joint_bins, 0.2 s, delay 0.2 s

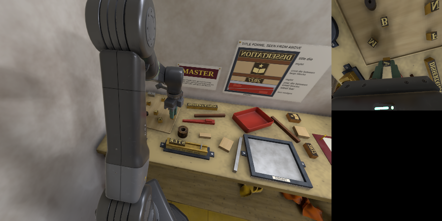R joints 38 32 93 0 55 -71, 376 -329 59, 0 0 -100, 55 -84 0, 21. Torso joints 378. Camera -95 -40 605, 65 -34 -68, -46 -89 0

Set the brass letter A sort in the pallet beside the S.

141 110 146 128 128 99 0 128
